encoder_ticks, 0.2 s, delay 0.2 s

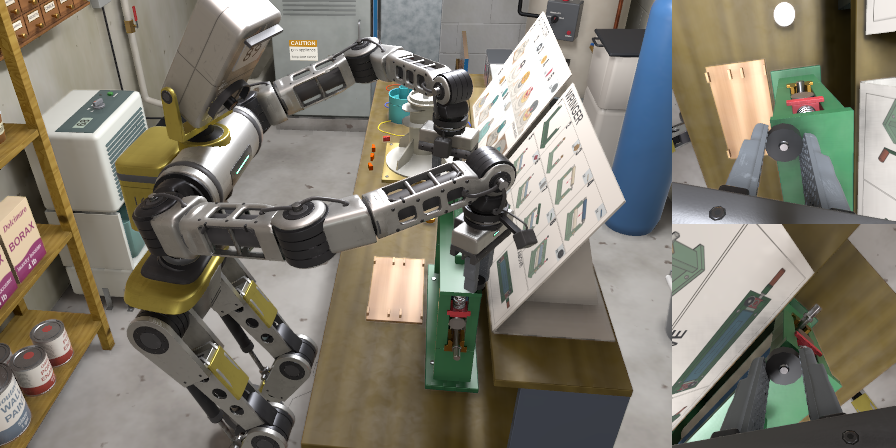R joints 104 20 -90 47 97 -102 -121, 585 -189 256, 0 0 -100, -51 -86 0, 27. L joints 112 25 -100 75 -70 95 123, 510 126 255, 0 0 -100, 96 -27 0, 28. Torso joints 357. Base. Camera 551 -1046 949, -19 80 -57, 98 21 -3
3232,2274,1023,2585,3150,884,666,27,3325,2333,909,2904,1247,3127,3450,28,357,0,0,2048

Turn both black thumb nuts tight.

3239,2277,1003,2593,3166,895,1272,24,3291,2341,964,2912,1206,3156,2860,24,358,0,0,2048
